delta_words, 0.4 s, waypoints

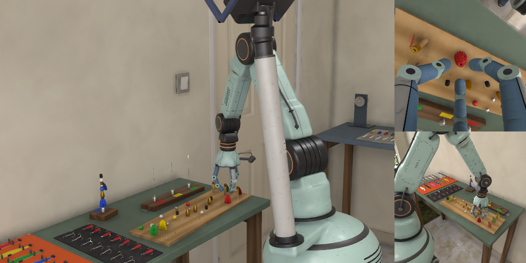R 102 607 1749, -1 100 -1, -64 -1 -77, 30, tips 0 -23 147, 20 11 147, -20 11 147. Base. Camera 679, -1 22 98, 100 2 0

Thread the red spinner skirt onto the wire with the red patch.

R left 2 down 31 near 1 tipaway 0 open 1t500500500i500500500m500500500 B500500500
